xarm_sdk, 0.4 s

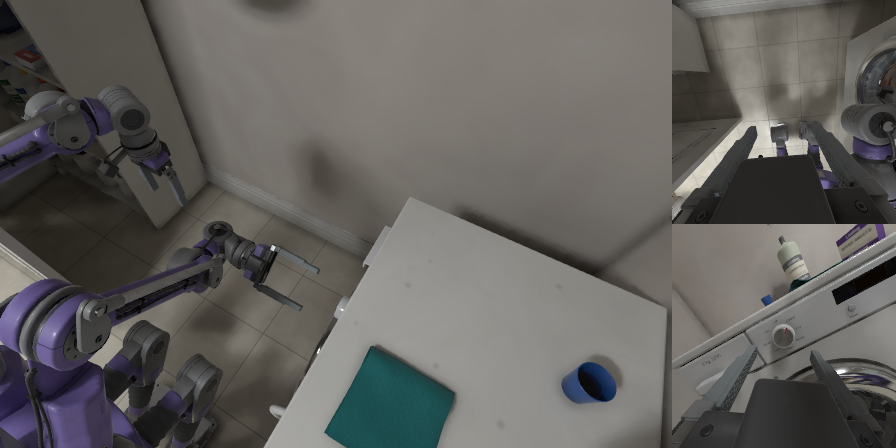R 404 -340 777, 0 -100 0, -83 0 -56, 78. L 426 52 831, 0 0 -100, 0 -100 0, 80. Camera 123 -547 1527, 51 26 -82, 49 -87 3
right.set_servo_cartesian([403.7, -339.9, 776.8, -89.9, -56.1, 179.8])
right.set_gripper_position(826)
left.set_servo_cartesian([425.6, 51.6, 831.1, 180.0, 0.2, 0.0])
left.set_gripper_position(850)

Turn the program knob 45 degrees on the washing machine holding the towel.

finish()
